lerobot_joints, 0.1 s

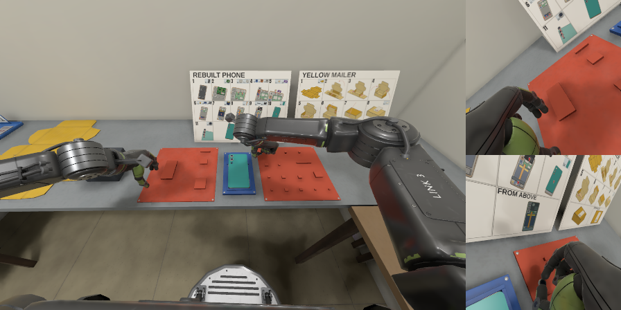R joints 90 17 -99 90 -123 102 -58, 539 -98 31, 2 -2 -100, 64 -77 3, 2, tips 18 33 106, 19 58 108, 7 44 69, -10 41 61, -22 40 55. L joints 119 79 -125 136 54 -64 69, 403 290 62, 0 -1 -100, -100 -4 0, 54, tips 15 -13 125, 23 -82 126, 7 -81 125, -10 -41 66, -22 -39 60. Torso joints 321. Base. Camera 102 4 486, 69 2 -73, 3 -100 0
{"right_j1.pos": 89.8, "right_j2.pos": 17.2, "right_j3.pos": -99.1, "right_j4.pos": 89.5, "right_j5.pos": -122.6, "right_j6.pos": 101.8, "right_j7.pos": -58.0, "right_grip.pos": 2, "right_thumb_x.pos": 17.6, "right_thumb_y.pos": 33.4, "right_thumb_z.pos": 106.5, "right_index_x.pos": 18.8, "right_index_y.pos": 57.5, "right_index_z.pos": 108.1, "right_middle_x.pos": 6.6, "right_middle_y.pos": 44.0, "right_middle_z.pos": 68.5, "right_ring_x.pos": -9.6, "right_ring_y.pos": 41.0, "right_ring_z.pos": 61.2, "right_little_x.pos": -21.5, "right_little_y.pos": 40.3, "right_little_z.pos": 54.9, "left_j1.pos": 118.7, "left_j2.pos": 78.5, "left_j3.pos": -125.2, "left_j4.pos": 135.5, "left_j5.pos": 54.3, "left_j6.pos": -63.7, "left_j7.pos": 68.7, "left_grip.pos": 56, "left_thumb_x.pos": 15.3, "left_thumb_y.pos": -12.5, "left_thumb_z.pos": 124.8, "left_index_x.pos": 23.3, "left_index_y.pos": -81.6, "left_index_z.pos": 125.6, "left_middle_x.pos": 6.6, "left_middle_y.pos": -81.5, "left_middle_z.pos": 125.4, "left_ring_x.pos": -9.7, "left_ring_y.pos": -40.5, "left_ring_z.pos": 66.0, "left_little_x.pos": -21.6, "left_little_y.pos": -39.1, "left_little_z.pos": 59.9, "t1.pos": 321.3, "forward.pos": 0.0, "left.pos": 0.0, "turn_left.pos": 0.0}

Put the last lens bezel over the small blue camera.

{"right_j1.pos": 90.0, "right_j2.pos": 6.5, "right_j3.pos": -99.8, "right_j4.pos": 82.9, "right_j5.pos": -117.7, "right_j6.pos": 105.4, "right_j7.pos": -50.9, "right_grip.pos": 0, "right_thumb_x.pos": 17.3, "right_thumb_y.pos": 35.6, "right_thumb_z.pos": 105.4, "right_index_x.pos": 18.4, "right_index_y.pos": 54.5, "right_index_z.pos": 107.2, "right_middle_x.pos": 6.6, "right_middle_y.pos": 44.0, "right_middle_z.pos": 68.4, "right_ring_x.pos": -9.7, "right_ring_y.pos": 41.2, "right_ring_z.pos": 61.1, "right_little_x.pos": -21.2, "right_little_y.pos": 40.3, "right_little_z.pos": 55.6, "left_j1.pos": 118.6, "left_j2.pos": 78.5, "left_j3.pos": -125.2, "left_j4.pos": 135.6, "left_j5.pos": 54.2, "left_j6.pos": -63.7, "left_j7.pos": 68.8, "left_grip.pos": 56, "left_thumb_x.pos": 15.3, "left_thumb_y.pos": -12.8, "left_thumb_z.pos": 124.8, "left_index_x.pos": 23.3, "left_index_y.pos": -81.4, "left_index_z.pos": 125.6, "left_middle_x.pos": 6.7, "left_middle_y.pos": -82.1, "left_middle_z.pos": 125.3, "left_ring_x.pos": -9.7, "left_ring_y.pos": -40.5, "left_ring_z.pos": 66.1, "left_little_x.pos": -21.4, "left_little_y.pos": -39.1, "left_little_z.pos": 60.0, "t1.pos": 321.8, "forward.pos": 0.0, "left.pos": 0.0, "turn_left.pos": 0.0}
